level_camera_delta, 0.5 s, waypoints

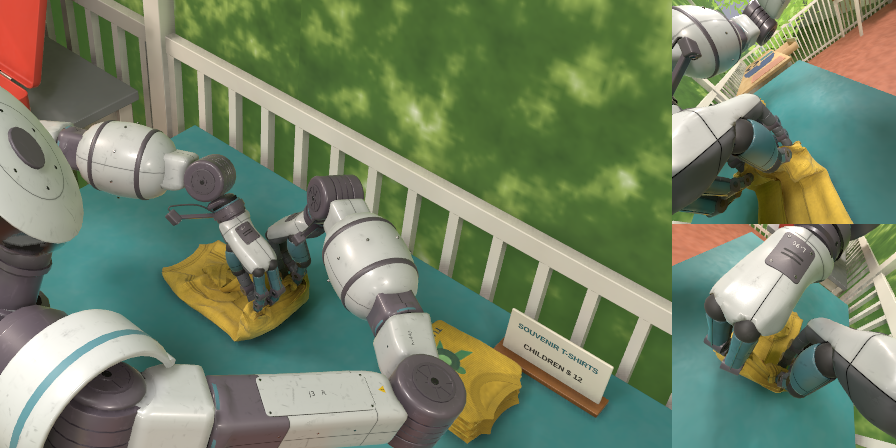R -3 1302 1321, 13 98 -12, -72 18 67, 1, tips 24 50 152, 31 71 154, 6 70 154. L -73 1300 1250, 12 99 -11, -72 16 67, 0, tips 23 -52 151, 31 -71 155, 6 -68 153. Base. Camera 1414, 4 66 75, 100 -6 0

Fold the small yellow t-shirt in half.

R471462529492500490499t501520492i499484494m500492497 L473462527491499491500t501481493i499517493m501506497 B500500500
